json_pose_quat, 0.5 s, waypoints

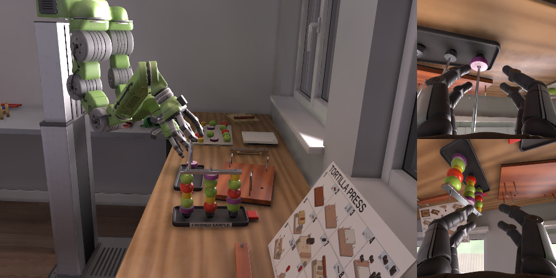R 474 -430 246, 59 -16 -79, 26 97 0, 44, tips 18 -30 147, 18 30 147, -18 30 146, -18 -30 147. L 421 -109 95, 52 8 -85, -16 99 -1, 56, tips 19 36 147, 18 -36 147, -18 -35 146, -18 35 147. Base. Camera 537 -1549 585, -1 96 -29, 100 2 2
{"right": {"position": [0.474, -0.430, 0.246], "rotation": [0.323, 0.125, 0.937, -0.042], "gripper": 0.044, "thumb": [0.018, -0.030, 0.147], "index": [0.018, 0.030, 0.147], "middle": [-0.018, 0.030, 0.146], "ring": [-0.018, -0.030, 0.147]}, "left": {"position": [0.421, -0.109, 0.095], "rotation": [0.275, -0.078, 0.958, 0.018], "gripper": 0.056, "thumb": [0.019, 0.036, 0.147], "index": [0.018, -0.036, 0.147], "middle": [-0.018, -0.035, 0.146], "ring": [-0.018, 0.035, 0.147]}, "base": [0.000, 0.000, 0.000]}

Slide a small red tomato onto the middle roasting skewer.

{"right": {"position": [0.475, -0.430, 0.246], "rotation": [0.323, 0.125, 0.937, -0.043]}, "left": {"position": [0.411, 0.021, 0.114], "rotation": [0.269, -0.200, 0.940, 0.057], "index": [0.018, -0.037, 0.146], "middle": [-0.018, -0.036, 0.146]}}
